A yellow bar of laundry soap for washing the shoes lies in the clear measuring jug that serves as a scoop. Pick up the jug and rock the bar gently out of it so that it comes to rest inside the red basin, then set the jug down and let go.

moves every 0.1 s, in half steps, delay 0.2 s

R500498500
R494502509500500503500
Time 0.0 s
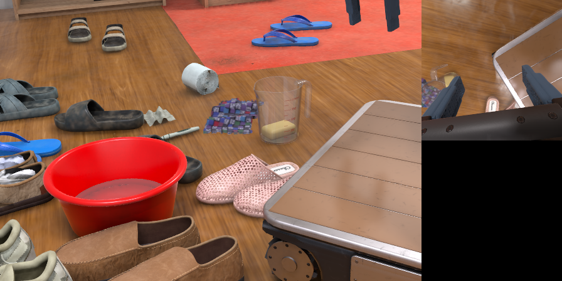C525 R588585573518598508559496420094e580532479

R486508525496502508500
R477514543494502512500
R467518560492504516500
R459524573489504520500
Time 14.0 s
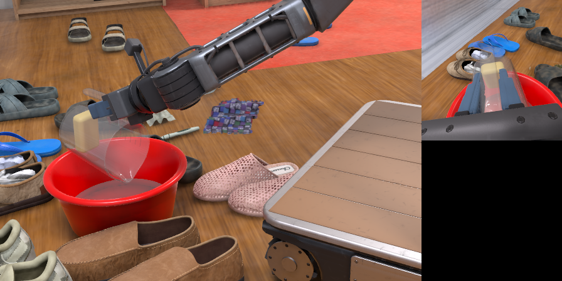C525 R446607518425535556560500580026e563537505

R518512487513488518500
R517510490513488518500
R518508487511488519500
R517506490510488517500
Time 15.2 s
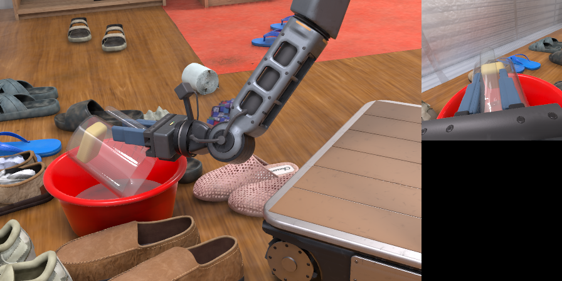C525 R454614513409505541541500591026e556536505

R489492508495500489500
R490492507497498492500
R495492503499500496500
hold
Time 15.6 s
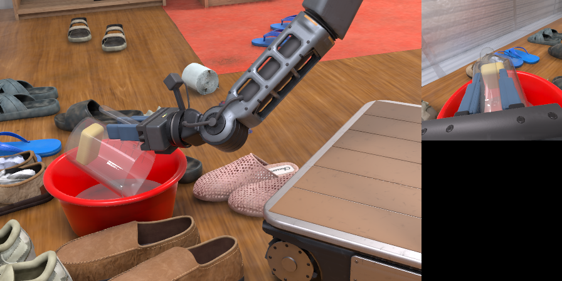C525 R451613515410516541542500591026e563537505

R503494498502500506500
R508496494505500511500
R513498494506500515500
R514500492506500515500
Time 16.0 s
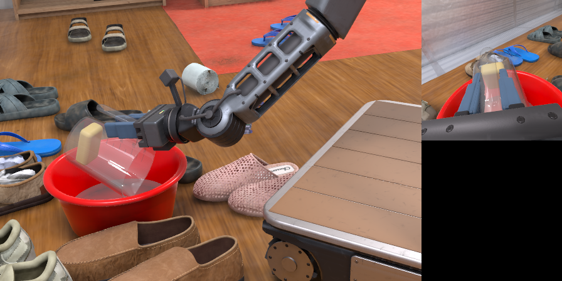C525 R452613515410515541542500591026e562537505

R513498494505500514500
R510498493505500511500
R508496497504500509500
hold
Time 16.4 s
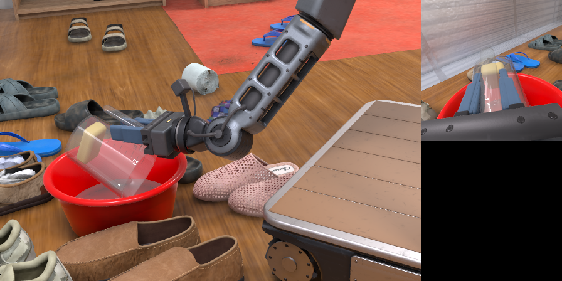C525 R455613513409504542542500591026e554536505

R500496500501500502500
R500496500
hold
hold
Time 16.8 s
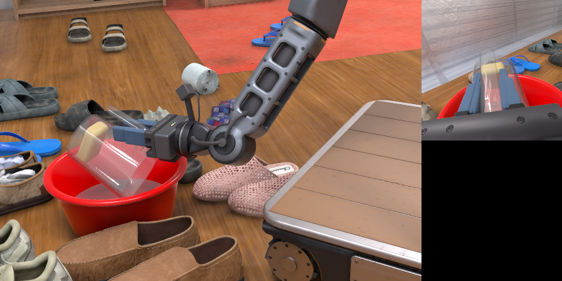C525 R455614513409502542542500591026e552536505

R500494503499500498500
R498492504498500497500
R495492506497500492500
R489490505496500491500
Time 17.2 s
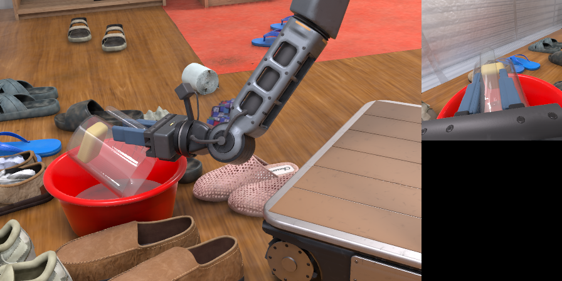C525 R455613513409504542542500591026e555536505

R489492508495500489500
R487492506495498489500
R490492507496500491500
R495492503499500496500
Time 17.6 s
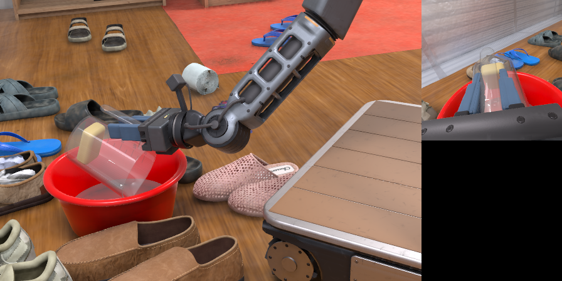C525 R452613514410514541541500591026e562537505

R500492500501500502500
R505496497502500506500
R508498494504500509500
R510498493506500513500
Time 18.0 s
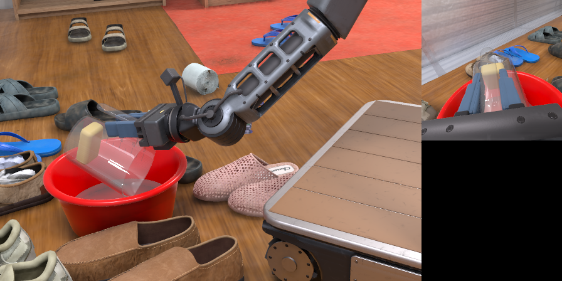C525 R452613515410515541542500591026e563537505

R514498492506500515500
R514498492506500515500
R511496495505500511500
R506496498505500507500
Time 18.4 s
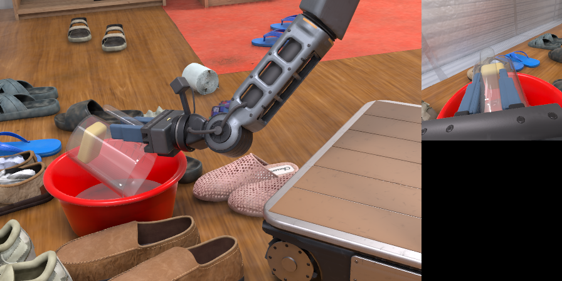C525 R455613513409504541541500591026e557537505

R502496499501500502500
R496494501499500498500
R492494506495500493500
R490494507495500489500
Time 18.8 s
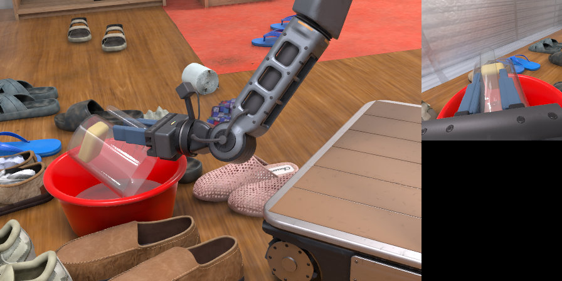C525 R455613513409504541542500591026e556536505

R489492508496500488500
R487490506495500489500
R489492505497500492500
R495494503499500496500
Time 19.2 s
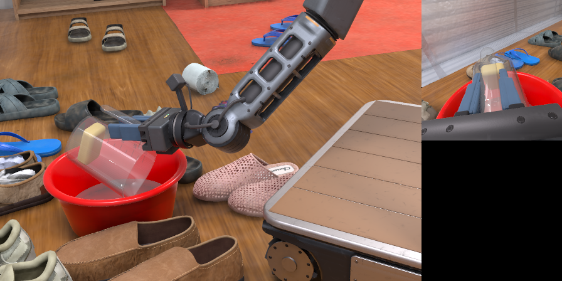C525 R452613514410515541542500591026e563537505

R500494500501500502500
R503494498502500506500
R508496494504500509500
R513498494506500513500
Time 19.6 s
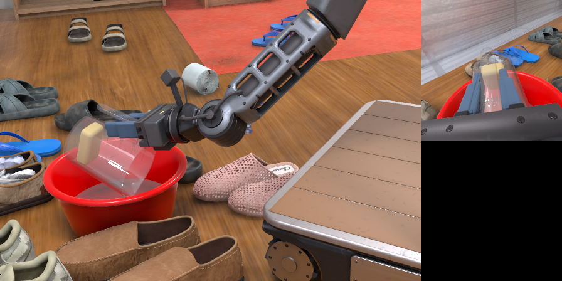C525 R452612515410515541541500591026e563537505

R514500492505500514500
R513498494505500514500
R509496496505500511500
R508496497504500509500
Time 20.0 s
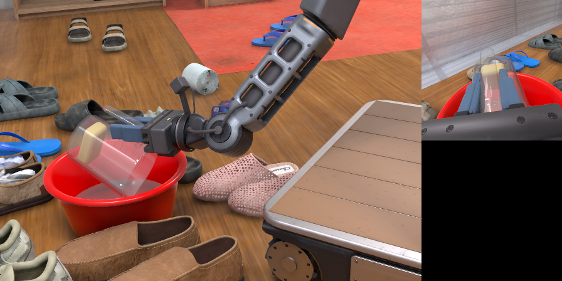C525 R454613513409506541542500591026e558537505

R502496499501500504500
R497496502499500498500
R492494506497500492500
R489492505495500489500
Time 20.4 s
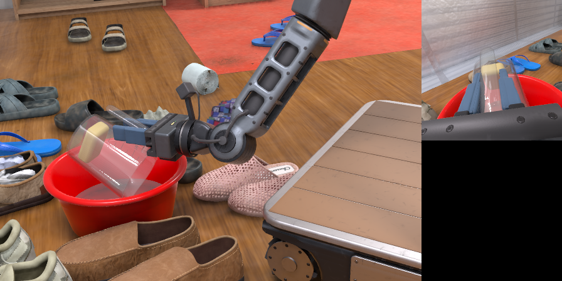C525 R455613513409503541541500591026e555536505

R489492508495500486500
R489492508496500488500
R491492504497500492500
R495492503498500497500
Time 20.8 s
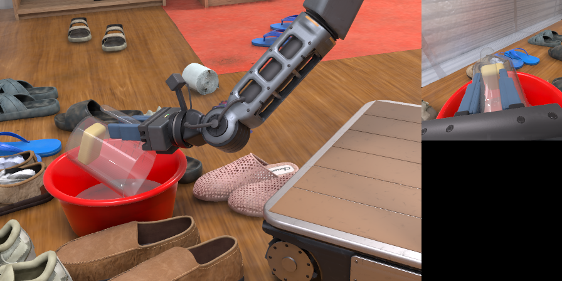C525 R452613514410514541541500591026e563537505

R498494501
R503496498502500506500
R510498493505500511500
R513496494506500513500
